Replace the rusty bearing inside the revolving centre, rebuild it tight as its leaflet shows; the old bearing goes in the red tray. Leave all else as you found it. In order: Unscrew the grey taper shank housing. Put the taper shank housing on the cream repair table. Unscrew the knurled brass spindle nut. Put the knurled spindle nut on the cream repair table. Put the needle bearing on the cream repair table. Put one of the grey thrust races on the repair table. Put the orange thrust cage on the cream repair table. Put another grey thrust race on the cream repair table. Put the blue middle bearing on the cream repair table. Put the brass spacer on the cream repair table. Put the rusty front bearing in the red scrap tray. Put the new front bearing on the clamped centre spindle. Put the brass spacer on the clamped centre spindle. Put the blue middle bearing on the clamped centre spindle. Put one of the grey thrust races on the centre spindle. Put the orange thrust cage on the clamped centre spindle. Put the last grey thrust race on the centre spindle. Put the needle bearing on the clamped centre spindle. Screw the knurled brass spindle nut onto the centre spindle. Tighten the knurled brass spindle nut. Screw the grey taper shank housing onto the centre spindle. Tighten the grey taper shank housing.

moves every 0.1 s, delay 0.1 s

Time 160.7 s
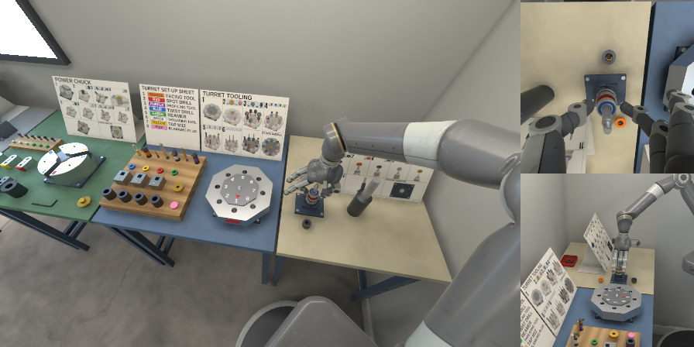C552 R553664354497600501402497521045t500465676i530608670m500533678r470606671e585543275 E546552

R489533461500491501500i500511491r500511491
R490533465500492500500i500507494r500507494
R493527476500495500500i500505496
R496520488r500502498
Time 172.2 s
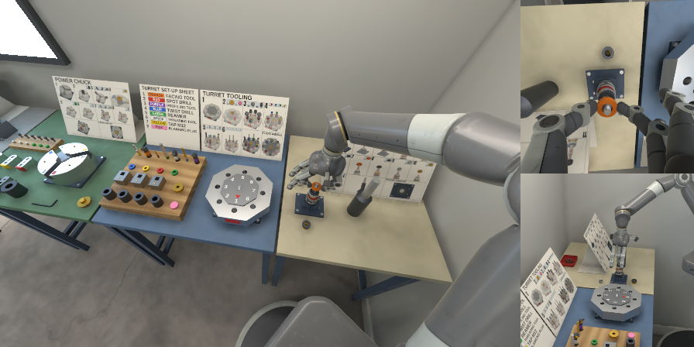C552 R554658358497600501403497524031t500472675i530595676m500526678r470598675e585543275 E546552

R500514500
R500509500
hold
R500501500
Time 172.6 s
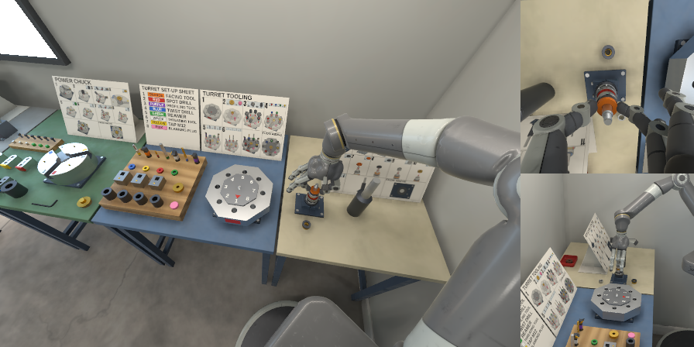C552 R554663358497600501403497524031t500472675i530595676m500526678r470598675e585544277 E546552

hold
hold
Rt500504499m500493498
R500499500t500499500m500499500
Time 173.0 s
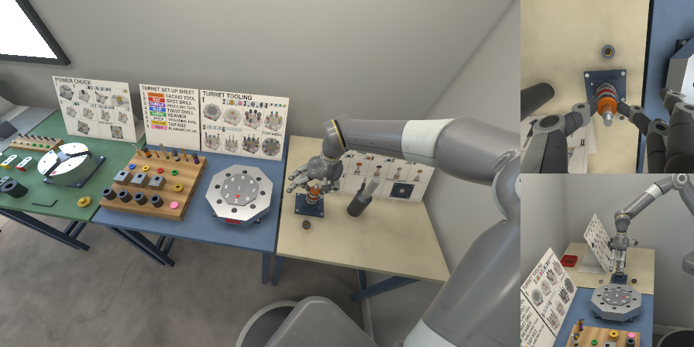C552 R554663358497600501403497524031t500472675i530595676m500526678r470598675e585545277 E546552

R500498500t500498500m500501500
R501496500t500497500m500503500
R501492499t500497500m500504500
R500488498t500495500i500508496m500506500r500508496
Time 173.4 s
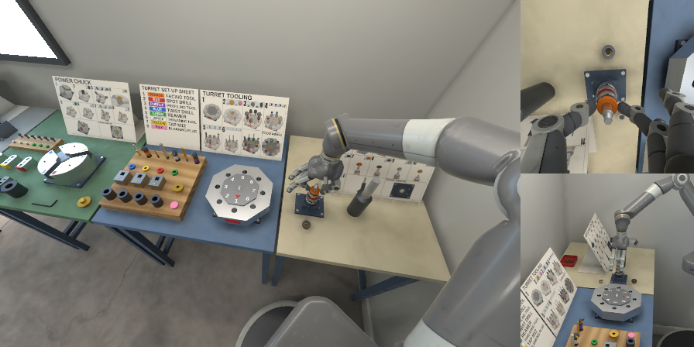C552 R554662358497600501403497524036t500469676i530595676m500528678r470598675e585544277 E546552

R498491494500499500500i500516491r500515491
R496499489500498500500i500522487r500519487
R494513480500496500500i500518488r500516488
R493524474500494500500t500499500i500514490r500512490
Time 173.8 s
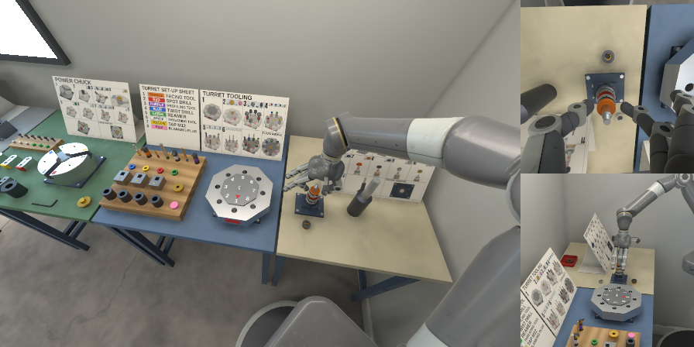C552 R553662353497600501402497521045t500465676i530616664m500534678r470616664e585541273 E546552

R491531469500493500500r500508494
R490534468500493500500i500505496
R491535471500493500500r500502498
R493534475500494501500
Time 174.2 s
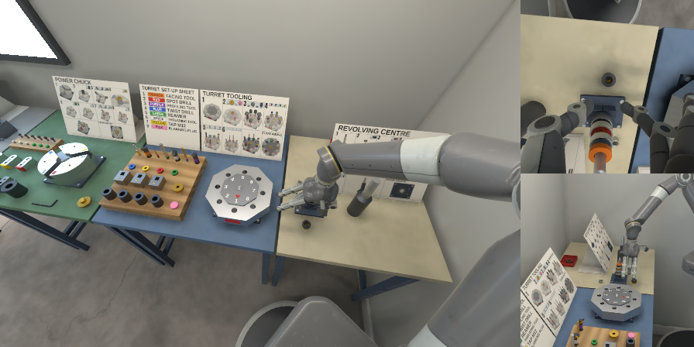C552 R549676340497600501401497510046t500464676i530624658m500534678r470624657e585542273 E546552

R496527483500496501500i500501499
R498517492
R499508497
hold
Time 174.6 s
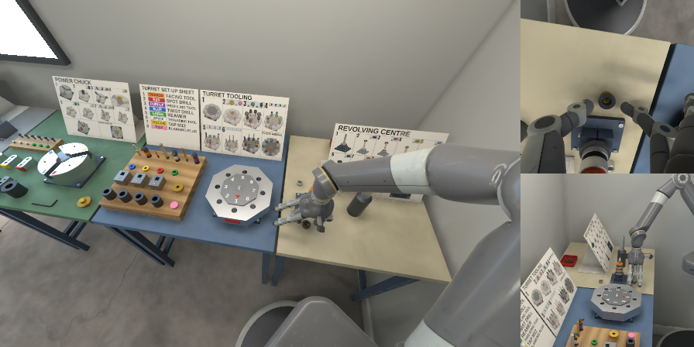C552 R548685335496600500400496507046t500464676i530624657m500534678r470624657e585544276 E546552

hold
R500504500t500504500m500496500
R500509499t500505500m500495500
R500510499m500495500
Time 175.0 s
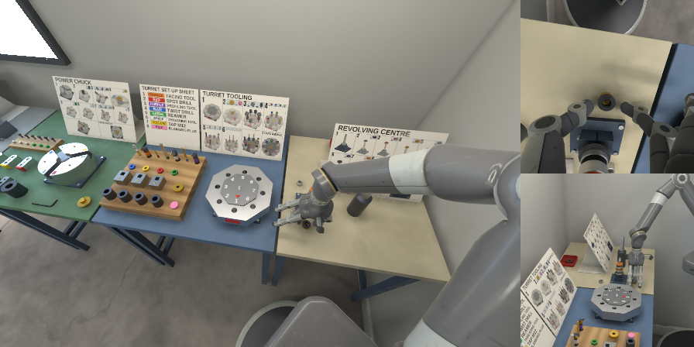C552 R548687334496600500400496507041t500467676i530625657m500531678r470624657e585545277 E546552

R500507499t500505500m500495500
R500503500t500505500m500495500
Rm500495500
R500500500t500505500m500495500
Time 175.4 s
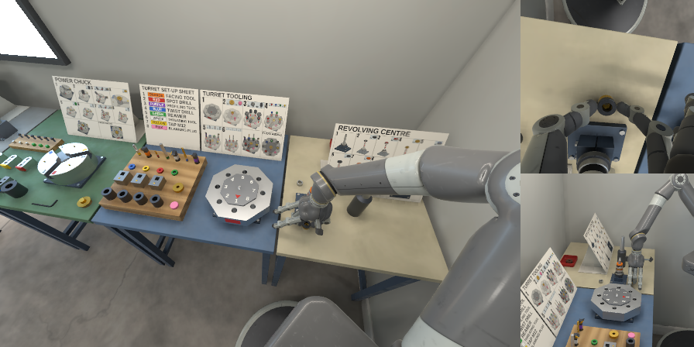C552 R548689334496600500400496507031t500471676i530625657m500526678r470624657e585546278 E546552

Rt500501500m500498500
Rt500504499i500497503m500493498r500497503
R500499500t500507498i500493506m500488496r500494505
R500493500t500508497i500493506m500487495r500492506
R500483500t500510497i500492506m500486495r500492506e502493489
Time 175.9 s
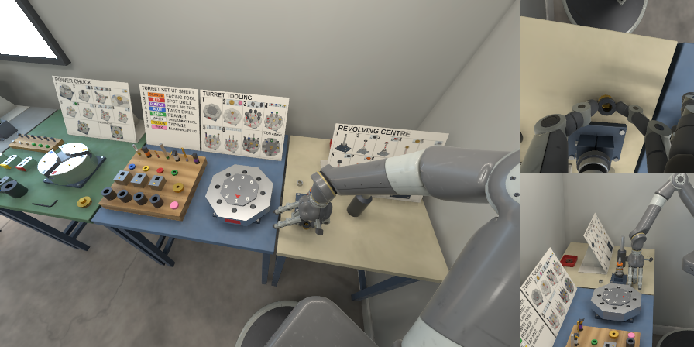C552 R548688334496600500400496507028t500473676i530619662m500524678r470619661e585545278 E546552

R500469500i500492506m500487496r500492506e501487481
R501458502i500492506r500492505e497482474
R501452504i500492505r500492505e495482472
R502450507i500492505r500492505
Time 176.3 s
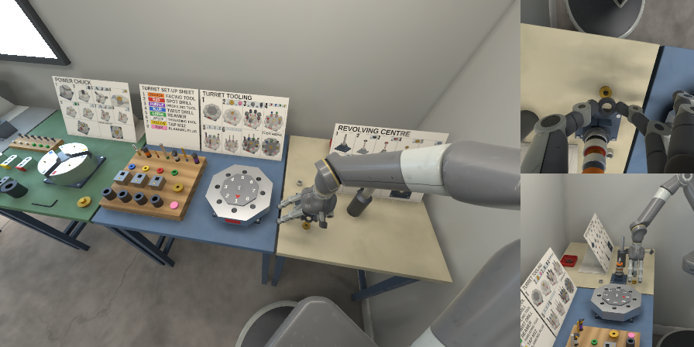C552 R548673335496600501400496507028t500473676i530611668m500524678r470610667e585540270 E546552

R504450512499502500500i500492505r500493504
R505454518499505500500i500492505r500493504
R508464527499507500500i500492504r500493504
R510474535500508500500
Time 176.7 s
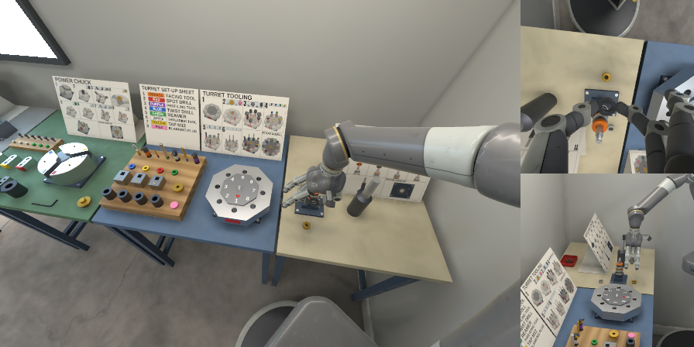C552 R550651343497600501401496513028t500473676i530600674m500524678r470601673e582534262 E546552

R511486538500509500500r500494503
R510496535500509500500i500497501
R506505523
R503509510500501499500
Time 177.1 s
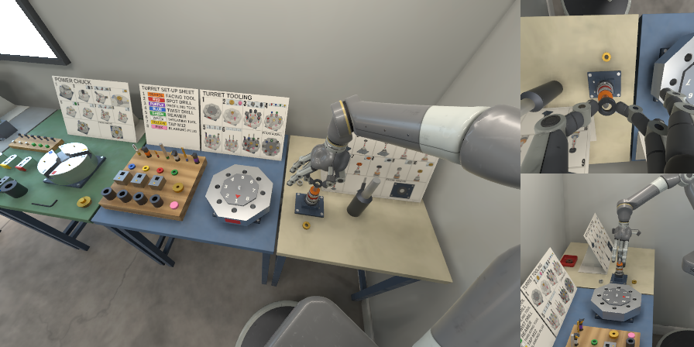C552 R554648357496600501403496524028t500473676i530596676m500524678r470596676e583538268 E546552

R501507502
hold
hold
hold
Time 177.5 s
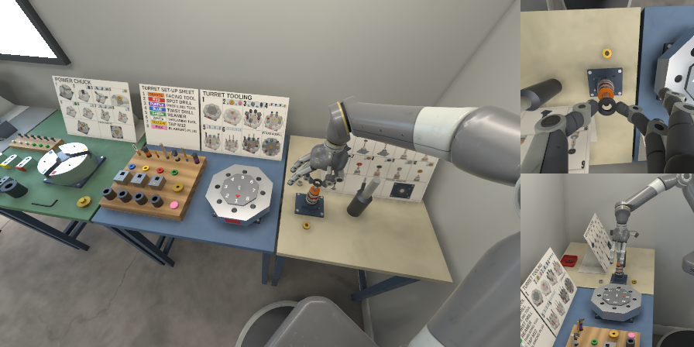C552 R554650358497600501403497524028t500473676i530595676m500524678r470595676e584540272 E546552

R501501500
R501504500
R501509500
R500511499
R500509499
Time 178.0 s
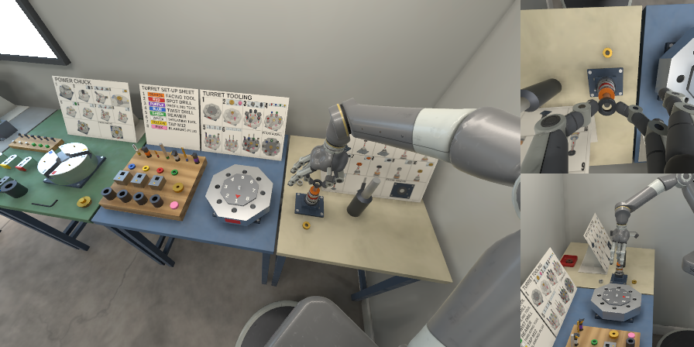C552 R554652358497600501403497524028t500473676i530595676m500524678r470595676e584541273 E546552

R500506500
R500505500
R500505500
R500508500
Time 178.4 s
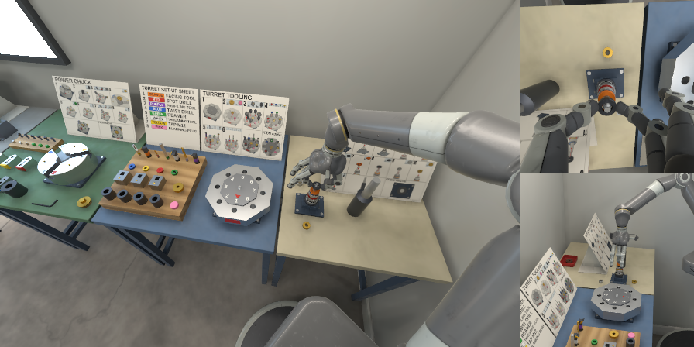C552 R554656358497600501403497524028t500473676i530595676m500524678r470595676e585542274 E546552

R500511500
R500510500
R500507500
hold
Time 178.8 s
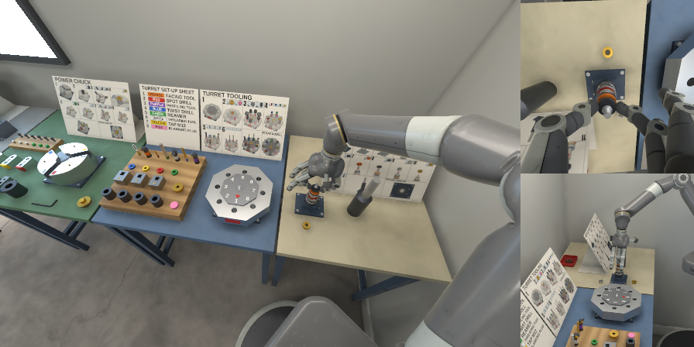C552 R554660358497600501403497524028t500473676i530595676m500524678r470595676e585544276 E546552

hold
hold
Rt500504499m500493498
R501499500t500500499m500499500
R501498500t500498500m500501500
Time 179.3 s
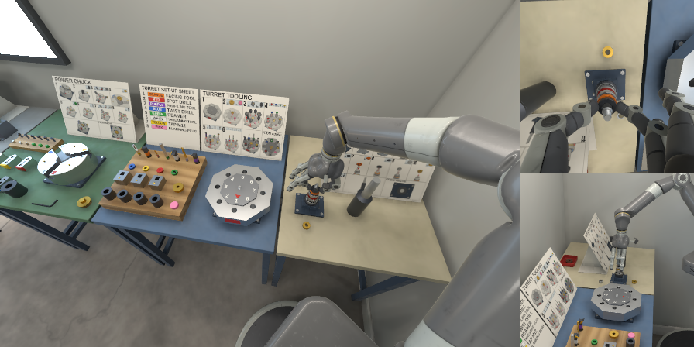C552 R554660358497600501403497524028t500473676i530595676m500524678r470595676e586544276 E546552

R500496500t500497500m500502500
R500491500t500496500m500503499
R500487501500501500500i500502499m500504500r500502499
R498487507500502500500i500515492r500514493
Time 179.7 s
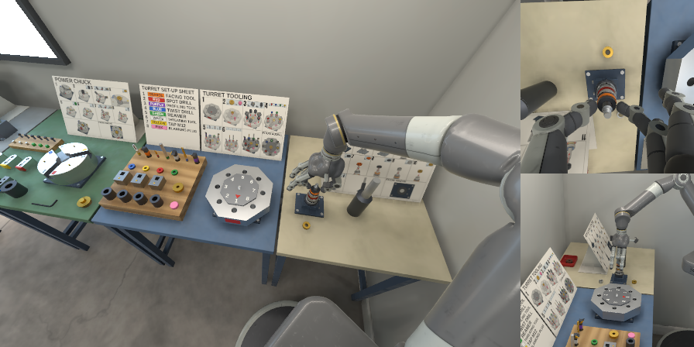C552 R554658358497600501403497524033t500470676i530595676m500527678r470595676e585543275 E546552

R496491516500505501500i500517491r500520489
R493499529500510501500t500499500i500516490r500519488
R491506538500515500500i500515489m500501500r500515489
R489514541500517500500i500513490r500511492
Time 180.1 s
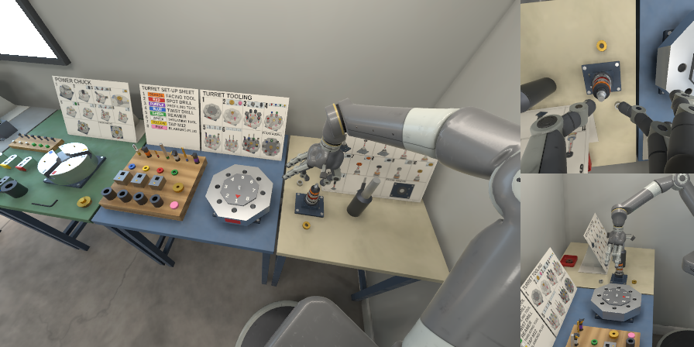C552 R552655368496600501406496535039t500468676i530612666m500530678r470615665e582548283 E546552

R489523539500516500500r500507494
R492534531501512500500i500505496
R495542523501508500500r500502498e498530527
R497546514501504500500e501529522
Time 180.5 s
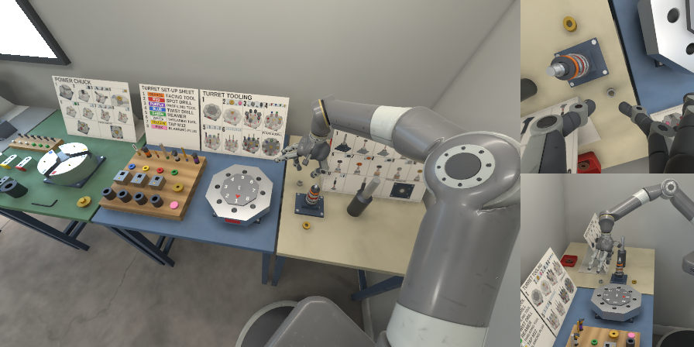C552 R548665381497600501415497553039t500468676i530624658m500530678r470623658e579558294 E546552

R499545508e502524516
R499534503e502517510
R500521500
R500510499
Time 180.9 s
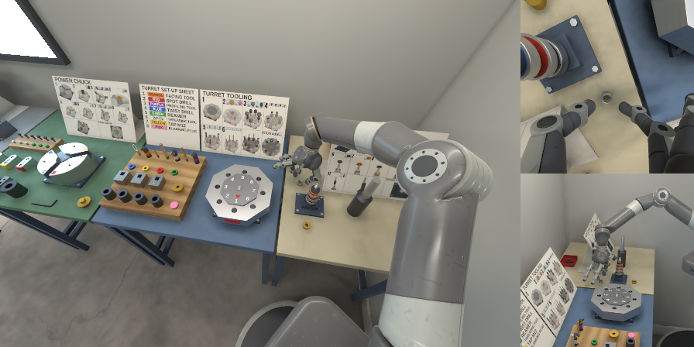C552 R547683386497600501417497556040t500468676i530625657m500530678r470624657e579569302 E546552

hold
hold
hold
R500505500t500505500m500495500
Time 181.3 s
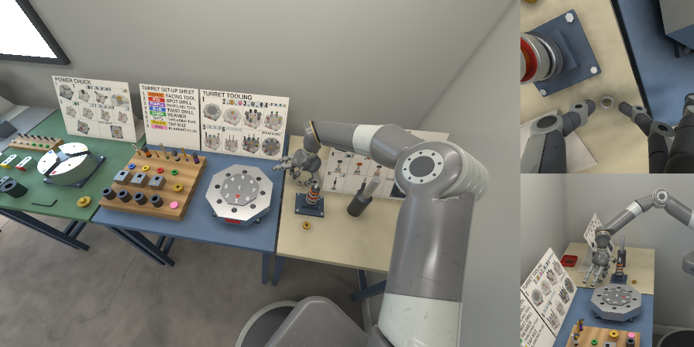C552 R547685386497600502417496556040t500468676i530625657m500530678r470624657e579570303 E546552

R499510500
R499511500m500495500
R500508500t500504500m500495500
Rt500504500m500495500
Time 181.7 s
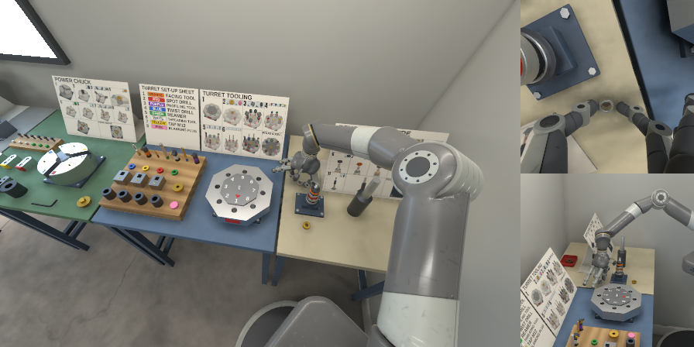C552 R547689386497600502417496556030t500472676i530625657m500525678r470624657e579571304 E546552

Rt500504500m500495500
Rt500504500m500495500
Rt500501500m500498499
Rt500503499i500498502m500494498r500498502
Rt500506498i500493506m500489496r500494505
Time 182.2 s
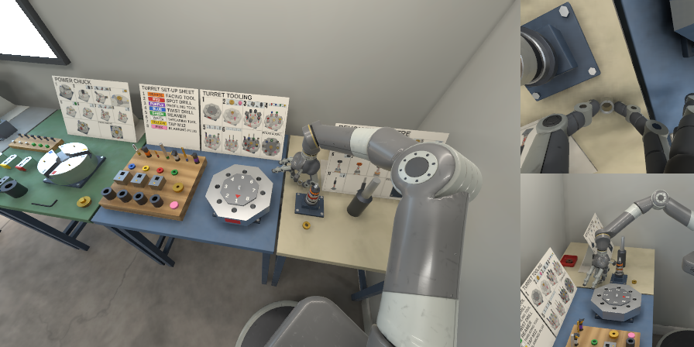C552 R547689386497600502417496556023t500475676i530625657m500521679r470624657e579572304 E546552

Rt500508497m500487495r500493506
Ri500492506r500492506
R500499500t500509497i500492506m500487495r500492506
Ri500492506m500487496r500492506
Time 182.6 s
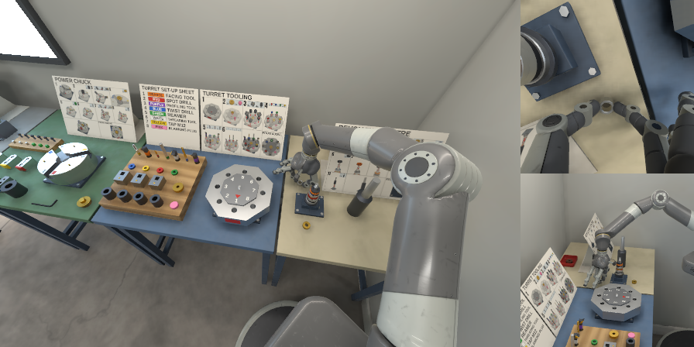C552 R547690386497600502417496556021t500476675i530618663m500520678r470618662e579572304 E546552

Ri500492505r500492505
R500497499i500492505r500492505
R500490499i500492505r500492505
R500481499i500492505r500492505
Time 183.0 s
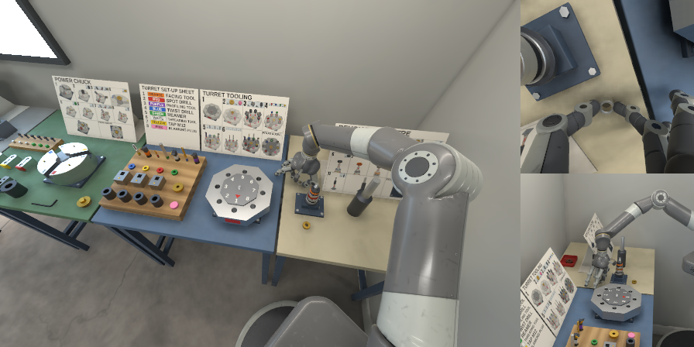C552 R547688386497600502417496556021t500476675i530607670m500520678r470607670e579571303 E546552

R501466496i500493504r500492504
R502454491i500496502r500493503
R504449484500496500500r500494503
R506450478500491500500i500498500
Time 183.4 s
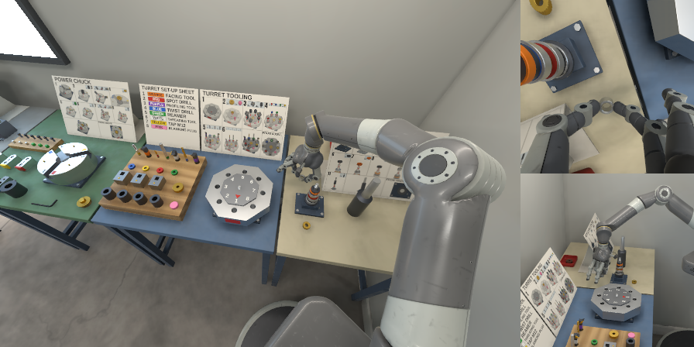C552 R547675384497600502417496556021t500476675i530599675m500520678r470598675e579563298 E546552

R508453472499488500500
R508457467499487500500i500497501e508469466
R509461464499486500500e508470463
R510465463499486500500e504473463
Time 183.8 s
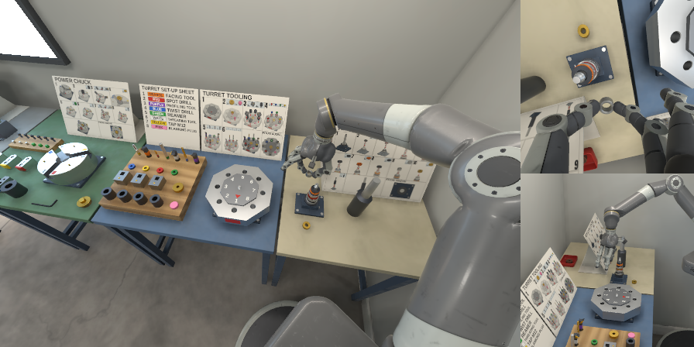C552 R550655372497600503409496541021t500476675i530597675m500520678r470595676e582549284 E546552

R508478470499488500500
R505492479499492500500
R503505488499496500500
R502511494
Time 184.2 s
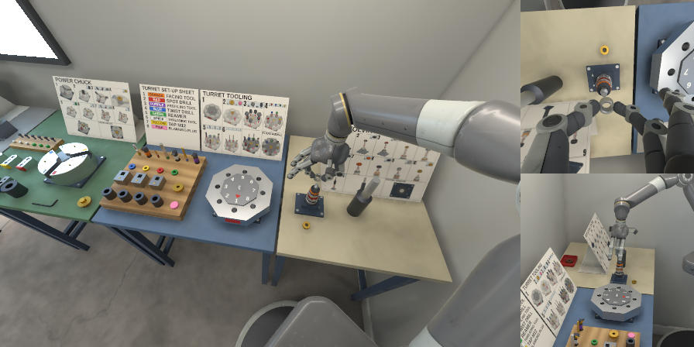C552 R554645359496600502403496524021t500476675i530595676m500520678r470595676e583539270 E546552

R501509497
hold
hold
R500500500
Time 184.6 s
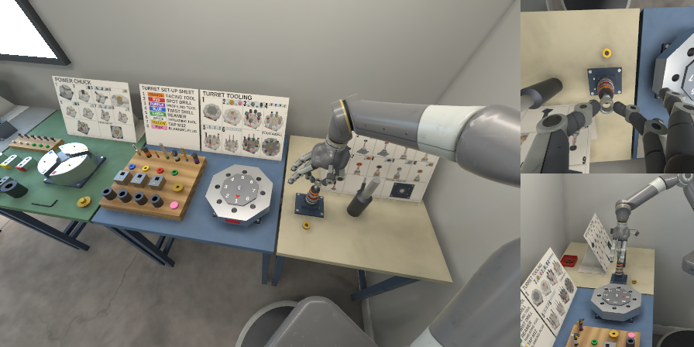C552 R554648358496600501403496524021t500476675i530595676m500520678r470595676e584540270 E546552

hold
R500502500
R500504500
R500509500
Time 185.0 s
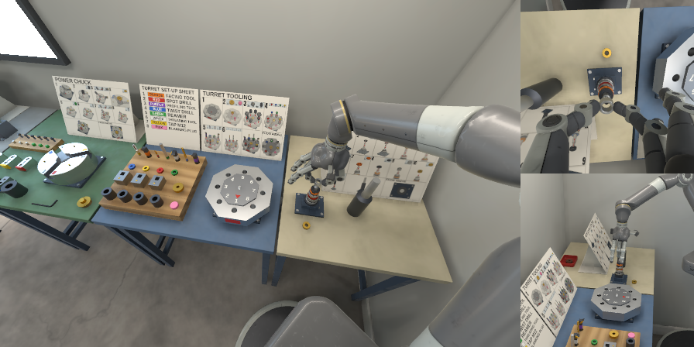C552 R554649358496600501403496524021t500476675i530595676m500520678r470595676e584540271 E546552

R500511500
R500509500
R500506500
R500505499
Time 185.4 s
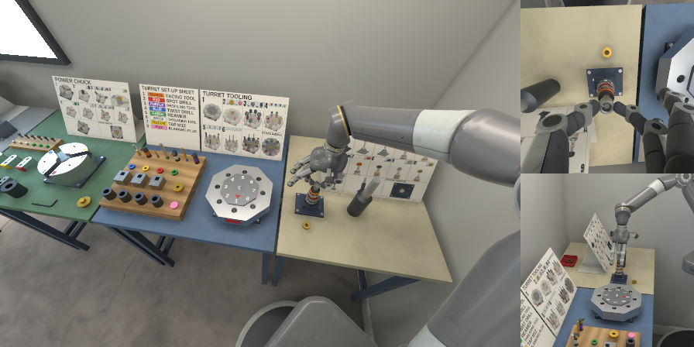C552 R554653358496600501403496524021t500476675i530595676m500520678r470595676e585541272 E546552

R500505499
R500505500
R500505500
R500506500
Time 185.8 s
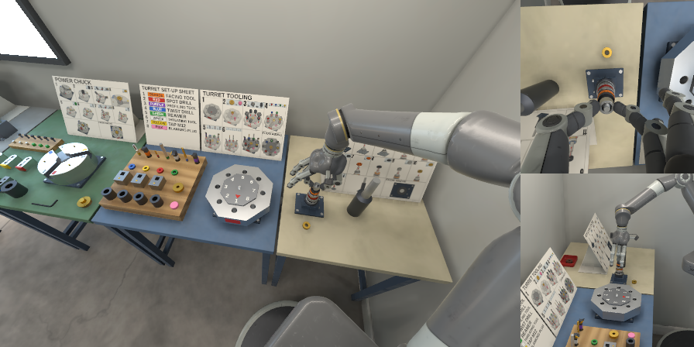C552 R554655358496600501403496524021t500476675i530595676m500520678r470595676e585542273 E546552

R500505500
R500503500
hold
hold
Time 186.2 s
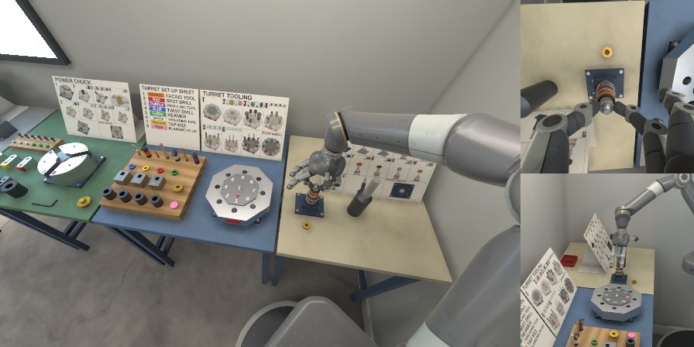C552 R554657358497600501403496524021t500476675i530595676m500520678r470595676e585542274 E546552

Rt500506498i500499500m500490496
R500499500t500502499i500499500m500497499
R500498500t500499500i500501500m500501500
R500496500t500498500i500501500m500502500
R500491499t500497500m500503500
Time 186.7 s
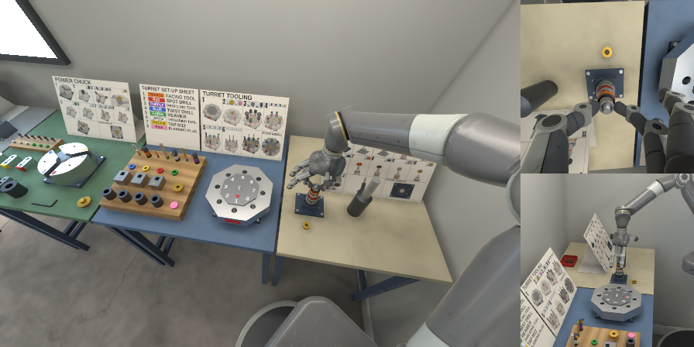C552 R554657358496600501403496524024t500475675i530596676m500522678r470595676e585542274 E546552

R500487498t500496500m500504500
R498493493500499499500t500492500i500514492m500510500r500515492
R497505487499497499500t500494500i500519489r500519489
R494522480499496499500i500522486m500506500r500519489
